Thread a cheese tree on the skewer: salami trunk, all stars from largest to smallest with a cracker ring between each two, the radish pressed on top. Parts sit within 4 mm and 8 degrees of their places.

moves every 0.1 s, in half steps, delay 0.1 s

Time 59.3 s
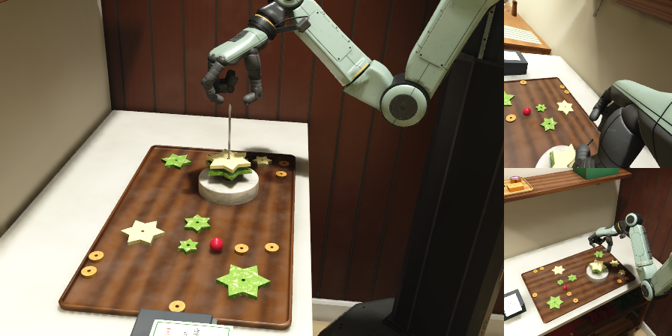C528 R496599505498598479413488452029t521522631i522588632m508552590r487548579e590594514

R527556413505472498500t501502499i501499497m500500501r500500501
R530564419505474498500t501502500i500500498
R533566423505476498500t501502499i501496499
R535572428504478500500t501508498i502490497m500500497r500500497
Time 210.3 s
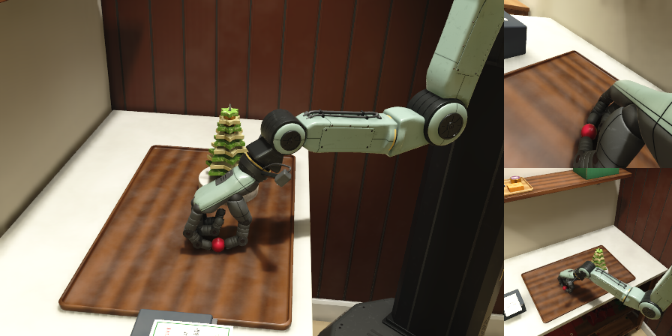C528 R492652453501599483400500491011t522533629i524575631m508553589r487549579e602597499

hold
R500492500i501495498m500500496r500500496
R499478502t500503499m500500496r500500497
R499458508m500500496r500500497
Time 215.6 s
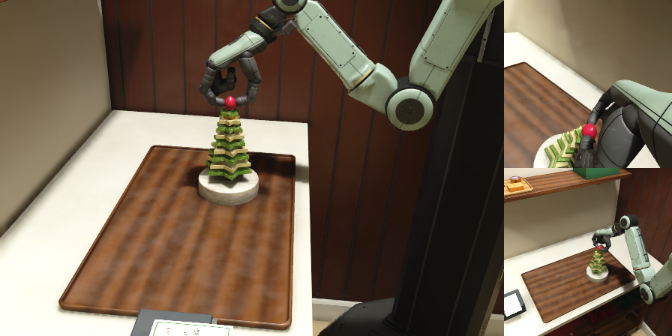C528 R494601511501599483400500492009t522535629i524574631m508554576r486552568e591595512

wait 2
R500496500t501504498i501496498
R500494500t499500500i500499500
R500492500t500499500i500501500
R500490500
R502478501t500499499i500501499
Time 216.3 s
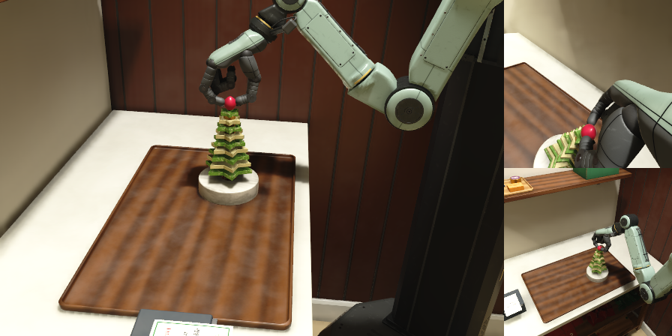C528 R494600511501599483400500492011t522534629i524575631m508554576r486552568e590595512

R501466503t500498500i500502500
R499456508t500495500i499506500m500499503r500499503
R500454520t500492502i499509500m500499507r500497507
R505460550503500499500t500490501i499511499m500500507r501497508
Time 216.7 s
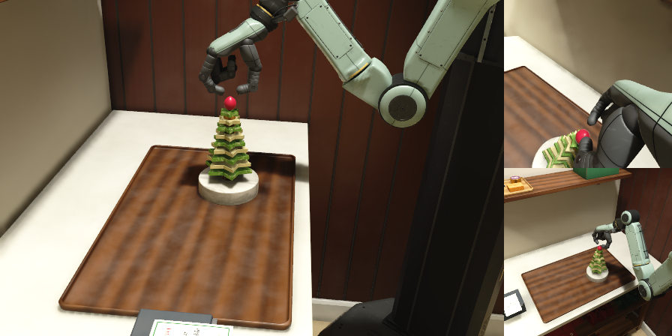C528 R494593512501599483400499492014t522532629i523578631m508554577r486552568e587593513

R508470582t497490505i498511502m500500507r501498507
R514482598t496490510i498510507m500500506r500500505
R518492599500502500500t497495509i498506508m500499505r500500503
R517496588498502499500t500497504i499504506r500500502
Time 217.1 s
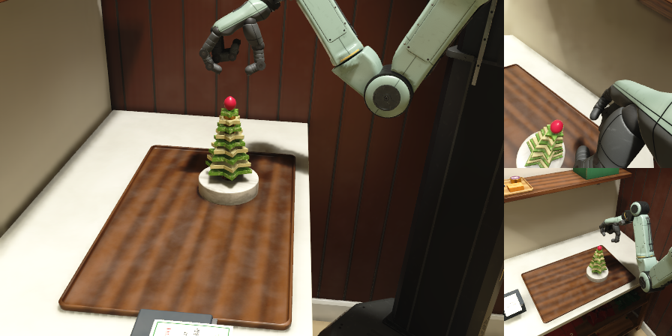C528 R496586527501599484400500492034t519519635i521592634m508553586r487548578e582591520

R513498571t501500500
R507498544500498500500
R503498523500498500500
hold
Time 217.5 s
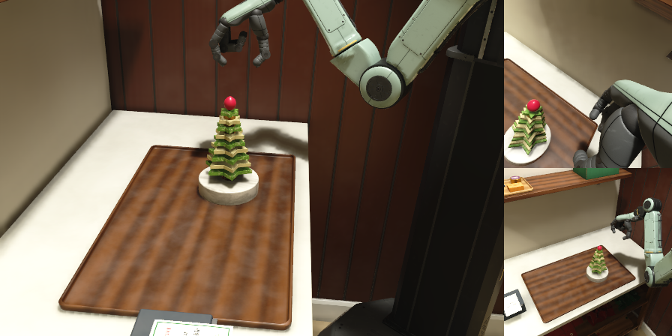C528 R499585543501598482400499492038t519517639i520596640m508552589r487548580e581589528

hold
hold
hold
R500500500
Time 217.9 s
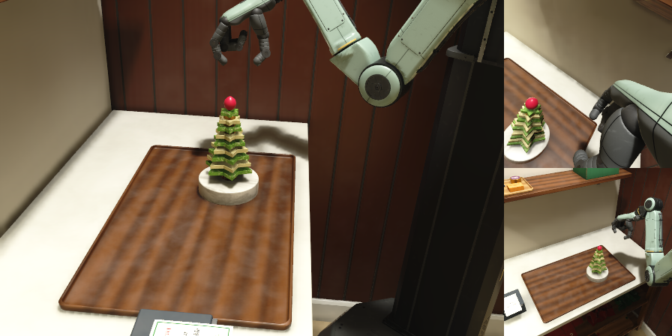C528 R499585544501598483400500492038t519517639i520596640m508552589r487548580e581589529

hold
hold
hold
hold
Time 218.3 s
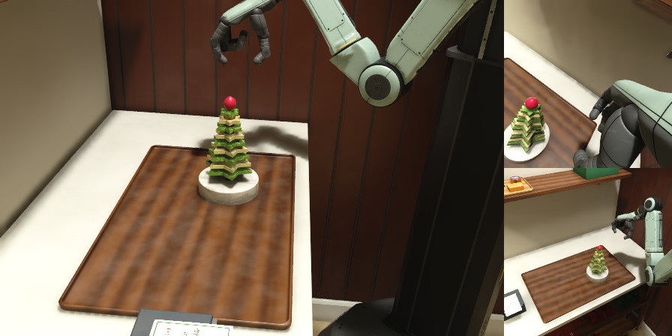C528 R499585544501598483400500492038t519517639i520596640m508552589r487548580e581589528

hold
hold
hold
hold
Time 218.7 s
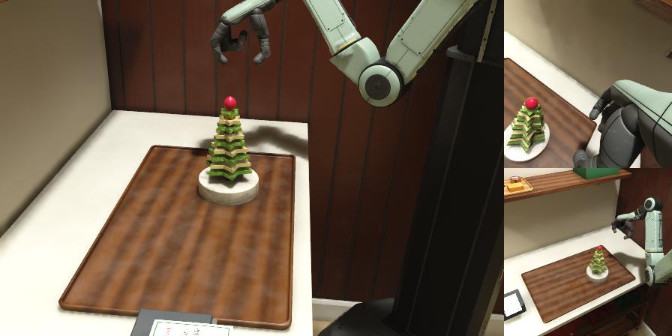C528 R499585544501598483400500492038t519517639i520596640m508552589r487548580e581589528

done
